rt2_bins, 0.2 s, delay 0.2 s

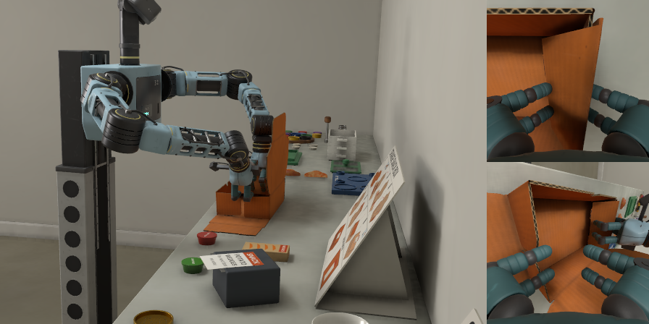R 462 -89 83, 1 73 -69, 0 69 73, 37, tips 19 -27 111, 19 26 111, -19 26 111, -19 -26 111. L 460 102 27, 0 -5 -100, 0 100 -5, 37, tips 19 26 111, 19 -27 111, -19 -27 111, -19 26 111. Base. Camera 856 -1765 502, -23 95 -19, 97 24 2

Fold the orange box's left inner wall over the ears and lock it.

0 128 128 128 128 128 128 161 128 128 128 128 128 128 128 128 128 128 128 128 128 130 127 128 128 128 228 128 121 125 128 140 122 128 140 121 128 117 122 128 128 128
